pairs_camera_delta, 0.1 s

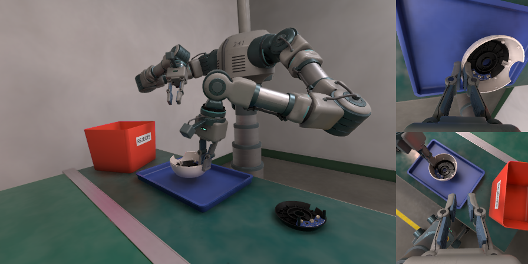R -85 -116 740, -5 89 -46, -99 3 17, 20. L 18 89 571, -13 93 36, -74 -33 58, 2. Camera 264, -6 -98 -19

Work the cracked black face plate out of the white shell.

R: position x=+0 y=+0 z=+0 | L: position x=+0 y=-3 z=-1 rotation rx=+0.0 ry=+0.0 rz=+0.1 grip=-2
